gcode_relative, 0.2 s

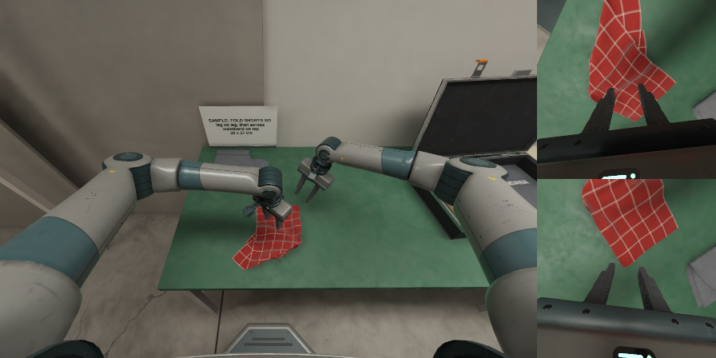R 646 -144 116, 1 21 -98, 67 73 17, 45. L 521 -19 126, 11 -7 -99, 67 74 2, 45. Base. Head 0 49. Camera 135 -1 807, 66 0 -75, 0 -100 0

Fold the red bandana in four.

T1 G91 G1 X0.0 Y2.4 Z-0.5 A-0.2 B1.7 C-7.5 S48.2
T2 G91 G1 X13.9 Y11.2 Z-0.9 A0.8 B0.6 C-7.5 S48.3
